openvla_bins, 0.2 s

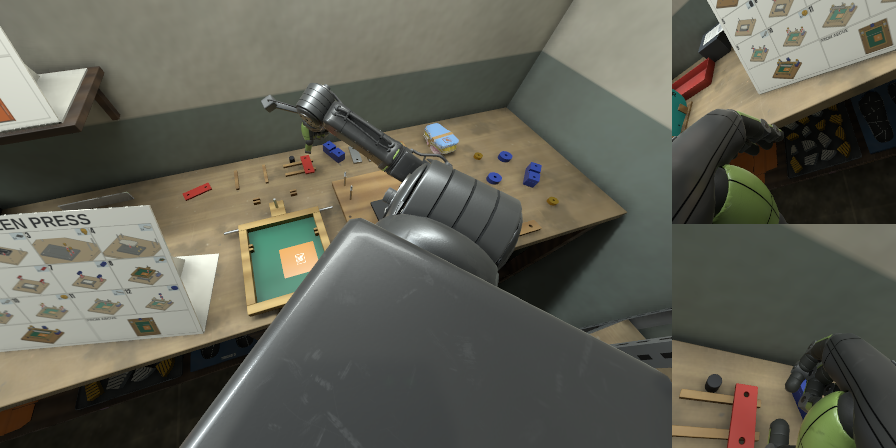R -79 -232 727, -15 53 84, 5 -84 54, 15, tips 17 26 107, 17 68 108, 6 44 74, -9 40 66, -21 39 59. L -454 393 238, 1 54 84, 54 71 -46, 96, tips 15 12 123, 21 -106 124, 4 -106 125, -13 -107 122, -28 -104 102. Base. Head -57 57. Camera 1382, 0 -54 -84

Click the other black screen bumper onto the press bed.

102 118 137 129 148 168 38 128 128 128 128 128 128 128 128 128 128 128 128 128 128 128 128 128 128 128 128 128 255 128 128 128 128 128 128 128 128 128 128 128 128 128 128 128 128 128 128 128 128
